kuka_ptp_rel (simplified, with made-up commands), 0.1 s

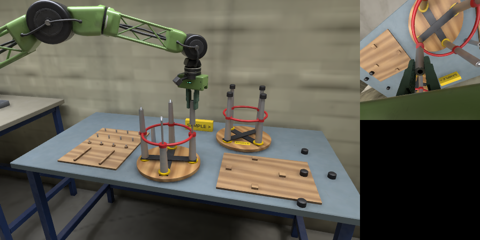R joints 17 61 47 0 73 -45, 1087 -320 253, 0 1 -100, -47 88 1, 20. Torso joints 655. Base. Camera 576 -1110 584, 46 81 -37, 86 -50 -2

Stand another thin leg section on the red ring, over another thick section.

PTP_REL {A1 -0.01, A2 0.46, A3 0.49, A4 0.00, A5 -0.93, A6 0.00}
GRIP(0.0)
